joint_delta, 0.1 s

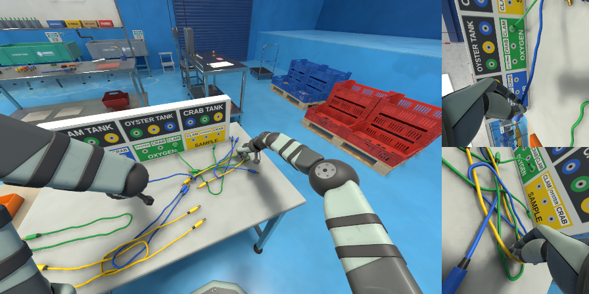R joints 100 5 46 45 17 -34 -84, 678 -39 815, 12 -6 -99, 44 90 0, 0, tips 8 44 102, 16 33 101, 6 39 54, -9 36 47. L joints 162 12 12 144 60 15 -1, 383 382 949, -12 65 -75, -98 -22 -4, 0, tips 13 -32 105, 13 -47 106, 6 -38 53, -9 -35 47. Torso joints 628. Base. Head 7 41. Camera 138 11 1369, 74 9 -66, 12 -99 0

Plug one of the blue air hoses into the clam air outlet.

R500500500499500499500500t508516493i503489492m500499499r500500501 L510527476500493525466501t503475489i505525488m500501500r500500500 B500500500
